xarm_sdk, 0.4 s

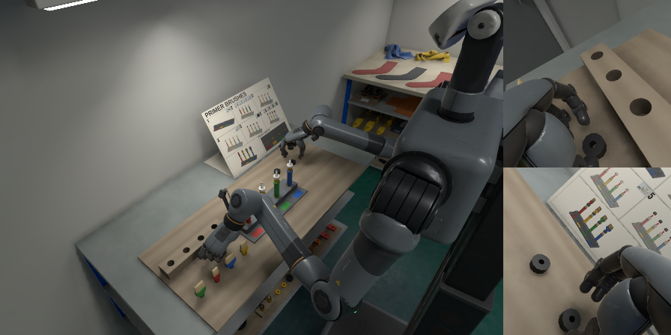R 567 -251 58, 1 0 -100, 97 25 0, 46, tips 17 16 123, 26 78 125, 6 78 125, -13 40 67. L 534 296 30, 21 -8 -98, -11 -99 5, 21, tips 17 -20 107, 26 -71 108, 6 -44 72, -13 -40 64. Camera 38 711 875, 48 -61 -63, -81 -58 -6
right.set_servo_cartesian([567.2, -250.6, 58.1, 179.8, 0.3, 104.7])
right.set_gripper_position(407)
right.move_thumb(17.2, 15.5, 123.5)
right.move_index(26.4, 78.0, 124.6)
right.move_middle(5.6, 77.9, 124.6)
right.move_ring(-13.1, 40.4, 66.9)
left.set_servo_cartesian([533.7, 295.9, 29.6, 176.8, -12.3, -5.5])
left.set_gripper_position(187)
left.move_thumb(17.1, -19.8, 107.2)
left.move_index(26.2, -71.1, 108.3)
left.move_middle(5.6, -43.8, 72.5)
left.move_ring(-13.2, -40.3, 64.4)

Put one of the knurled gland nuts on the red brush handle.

right.set_servo_cartesian([567.4, -250.6, 58.0, 179.8, 0.3, 104.7])
right.set_gripper_position(409)
right.move_thumb(17.1, 15.8, 123.5)
right.move_index(26.3, 78.1, 124.5)
right.move_middle(5.6, 78.1, 124.7)
right.move_ring(-13.1, 40.3, 67.6)
left.set_servo_cartesian([533.8, 295.9, 40.4, 176.8, -12.3, -5.5])
left.set_gripper_position(211)
left.move_thumb(17.1, -18.5, 107.2)
left.move_index(26.8, -73.4, 109.0)
left.move_middle(5.6, -43.7, 74.7)
left.move_ring(-13.2, -40.3, 65.5)
